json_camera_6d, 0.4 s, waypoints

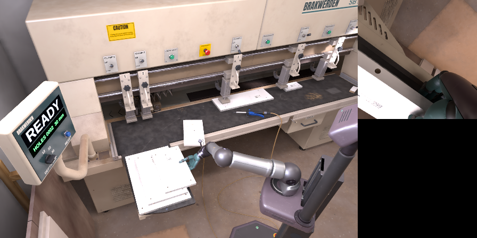R 10 299 1640, -95 15 -28, -6 77 63, 12, tips 14 34 124, 20 61 125, 4 62 125, -13 62 122, -29 60 110. Base. Camera 1327, 0 -77 -64
{"arm": {"position": [0.010, 0.299, 1.640], "rotation": [-0.317, -0.613, 0.723, -0.064, 0.775, 0.629], "gripper": 0.012, "thumb": [0.014, 0.034, 0.124], "index": [0.020, 0.061, 0.125], "middle": [0.004, 0.062, 0.125], "ring": [-0.013, 0.062, 0.122], "little": [-0.029, 0.060, 0.110]}, "base": [0.000, 0.000, 0.000]}

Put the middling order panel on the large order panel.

{"arm": {"position": [0.011, 0.300, 1.642], "rotation": [-0.317, -0.602, 0.733, -0.035, 0.780, 0.625], "gripper": 0.000, "thumb": [0.018, 0.066, 0.108], "index": [0.020, 0.041, 0.117], "middle": [0.005, 0.051, 0.121], "ring": [-0.012, 0.055, 0.120], "little": [-0.028, 0.056, 0.109]}, "base": [0.000, 0.000, 0.000]}
